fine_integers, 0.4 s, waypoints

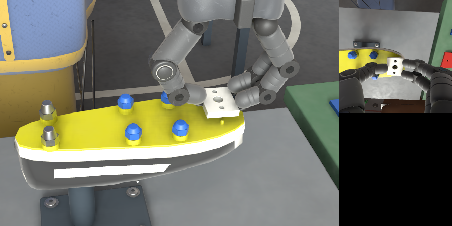R 544 335 181, 0 0 -100, -3 100 0, 30, tips 0 -28 159, 15 24 161, -15 24 161. Camera 1050 174 568, -77 16 -61, 17 99 4
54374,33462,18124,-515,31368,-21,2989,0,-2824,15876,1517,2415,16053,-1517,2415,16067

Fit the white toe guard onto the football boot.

54702,33410,17888,-512,31368,-14,1546,0,-2134,15554,1517,1823,15815,-1517,1827,15819
